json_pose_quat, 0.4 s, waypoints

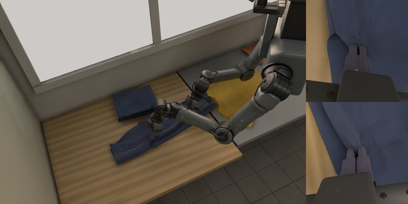R 460 155 37, 34 41 -85, 62 -77 -12, 6. L 614 354 36, 24 31 -92, 59 -80 -12, 2. Base. Camera 202 1236 1355, 27 -63 -73, -95 -30 -9
{"right": {"position": [0.460, 0.155, 0.037], "rotation": [0.146, -0.912, -0.305, -0.234], "gripper": 0.006}, "left": {"position": [0.614, 0.354, 0.036], "rotation": [0.113, -0.935, -0.293, -0.163], "gripper": 0.002}, "base": [0.000, 0.000, 0.000]}

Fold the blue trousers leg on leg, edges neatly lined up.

{"right": {"position": [0.454, 0.162, 0.044], "rotation": [0.146, -0.912, -0.305, -0.233], "gripper": 0.007}, "left": {"position": [0.609, 0.361, 0.043], "gripper": 0.000}}
